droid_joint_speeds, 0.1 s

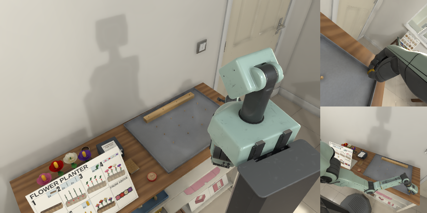R joints 42 27 83 -20 -75 31, 546 -492 40, 2 -5 -100, 28 -96 5, 7, tips 20 43 149, 31 69 151, 9 70 150, -13 49 74. Torso joints 635. Base. Camera -337 438 1215, 68 -30 -67, -41 -91 -1

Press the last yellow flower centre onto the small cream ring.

[0.00, 0.05, 0.15, 0.02, -0.19, -0.07, 1.00, 0.000, 0.000, 0.000, 0.000, 0.000, 0.000, 0.000, 0.000, 0.000, 0.000, 0.000, 0.000, 0.000, 0.000, 0.000, 0.00]
